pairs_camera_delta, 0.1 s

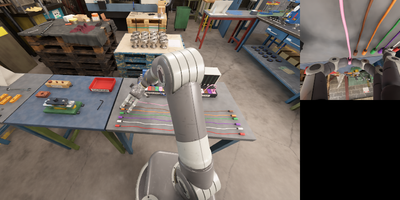R -171 0 814, -65 52 55, -8 67 -74, 7, tips 0 -17 158, 30 102 174, 0 13 161, -30 97 175. Base. Camera 677, 0 -63 -77

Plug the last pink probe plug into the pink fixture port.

position x=+6 y=-7 z=-8 rotation rx=-0.1 ry=+0.0 rz=-0.1 grip=-7 thumb thumb_x=+0 thumb_y=+11 thumb_z=-7 index index_x=+0 index_y=-1 index_z=+0 middle middle_x=+0 middle_y=-19 middle_z=-12 ring ring_x=+0 ring_y=-6 ring_z=+3 | base forward=+0 left=+0 turn_left=+0.0
